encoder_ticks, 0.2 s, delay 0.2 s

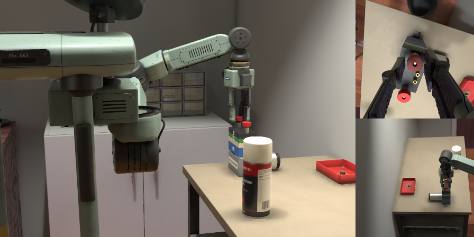R joints -90 112 69 96 65 107 -120, 595 283 179, 0 0 -100, 96 28 0, 32. Torso joints 597. Base. Camera 93 -1206 486, 20 96 -20, 98 -20 -1
1019,3321,2830,3137,2789,3267,687,32,597,0,0,2048

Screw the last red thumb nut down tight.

1019,3326,2833,3132,2783,3266,177,32,596,0,0,2048
